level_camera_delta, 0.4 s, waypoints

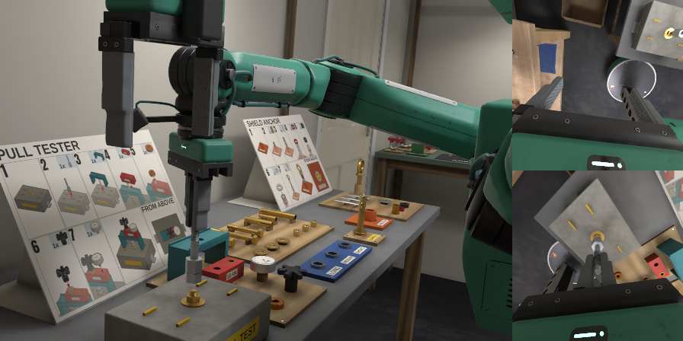R -72 216 763, 0 100 0, -54 0 84, 11. L -77 54 488, 0 100 0, 46 0 89, 110. Camera 403, 1 18 98, 100 -6 0

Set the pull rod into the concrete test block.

R501507500500500500490 L500500500500500500500
